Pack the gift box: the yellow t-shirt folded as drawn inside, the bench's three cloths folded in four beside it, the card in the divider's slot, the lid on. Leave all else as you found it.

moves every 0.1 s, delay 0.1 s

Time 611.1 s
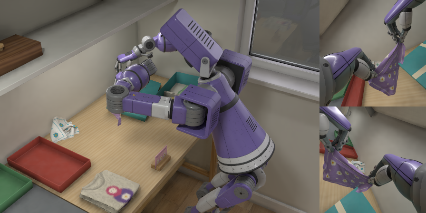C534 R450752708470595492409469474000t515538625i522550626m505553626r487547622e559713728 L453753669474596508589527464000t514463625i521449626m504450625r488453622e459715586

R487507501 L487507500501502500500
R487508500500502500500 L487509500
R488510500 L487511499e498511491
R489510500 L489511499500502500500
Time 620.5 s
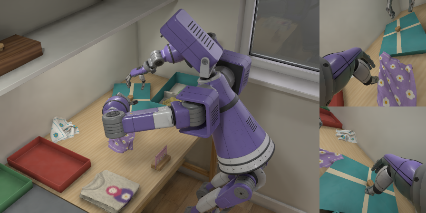C534 R468783729490599502402490517060t515509625i521584626m504584625r488585622e569718731 L443792658495600507555508417031t515476624i521431626m504430626r488430621e459727561

R500500503 L499500501500500500500
hold
hold
hold
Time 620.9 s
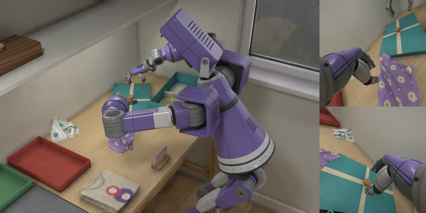C534 R468783732490599502402489517060t515509625i521584626m504584625r488585622e569718731 L443792659495600507554509416031t515476624i521431626m504430626r488430621e458727562

hold
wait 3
R496506503500499499500t500503500r500498500 L501506504
R491513507500497498500t500508500i500497500m500498500 L501513510499500499500
R486521512500494497500t500502500i500500499m500499500 L501521516498500498500
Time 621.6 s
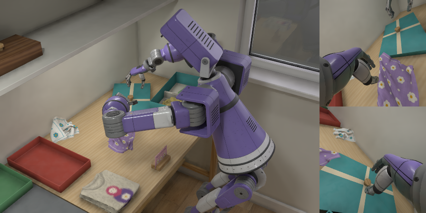C534 R467785733491600502402490516058t515511625i521584626m504584625r488584622e568718731 L443794660495600507554509416031t515476624i521431626m504430626r488430621e459728562

R484525514500493497500t500505500i500497500m500498500 L501525518498500498500
R486526512500492497500t500497500i500499500 L502526516498500499500e502511523
R490524509500493497500i500499500 L502523511498500499500
R494521506500495498500 L501519506
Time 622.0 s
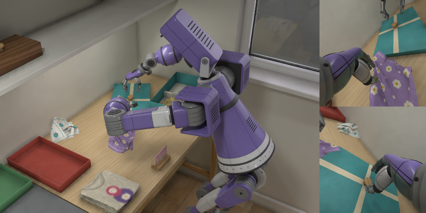C534 R461795737495600500400495506053t515514625i521582625m504582625r488583622e559724728 L444804667498600504554505416031t515476624i521431626m504430626r488430621e459733571

R496521503i500501500 L502519503
R497519501500499499500 L501517503
R498518501500499499500 L501515502
R499517501 L501514501
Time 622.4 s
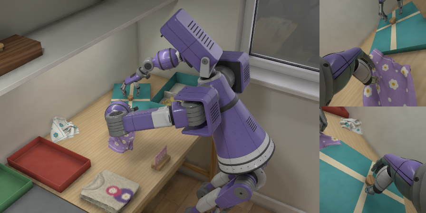C534 R460802739497600500400497503055t515512625i521582625m504582625r488583622e554730726 L444810668498600503554504416031t515476624i521431626m504430626r488430621e460737575

R500516501501498500500 L501512501
R500511500 L501508501
R499506500500499500500 L500505500
R499503500
